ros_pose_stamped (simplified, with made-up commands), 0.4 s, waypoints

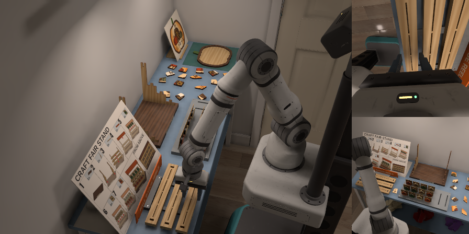R 329 301 827, -1 -1 -100, 99 13 -1, 46. Camera 1 1181 2010, 31 -69 -65, -92 -40 -1
pose: {position: {x: 0.3287, y: 0.3014, z: 0.8269}, orientation: {x: -0.659, y: -0.752, z: 0.004, w: 0.000}}
gripper: {position: 0.0456}

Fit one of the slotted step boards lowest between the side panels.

pose: {position: {x: 0.3306, y: 0.2975, z: 0.7979}, orientation: {x: -0.660, y: -0.752, z: 0.003, w: -0.003}}
